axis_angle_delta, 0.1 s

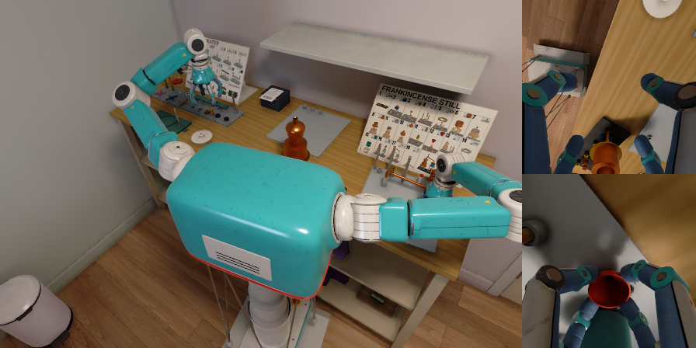R 378 -467 904, 0 0 -100, -100 0 0, 34, tips 0 -23 123, 24 0 123, 0 24 123, -24 0 123. L 393 382 1177, 0 0 -100, 57 82 0, 80, tips 0 47 123, 47 0 123, 0 -46 123, -47 0 123. Base. Camera -469 -287 1798, 63 35 -70, 41 -91 -8

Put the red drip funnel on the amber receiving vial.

right position: 0.0 0.1 1.1; gripper: 1.9; thumb: 0.0 0.9 -0.4; index: -1.2 0.0 -0.5; middle: 0.0 -1.3 -0.5; ring: 1.3 0.0 -0.6
left position: 0.0 0.0 0.0; gripper: 8.0; thumb: 0.0 0.0 0.0; index: 0.0 0.0 0.0; middle: 0.0 0.0 0.0; ring: 0.0 0.0 0.0
base: 0.0 0.0 0.0
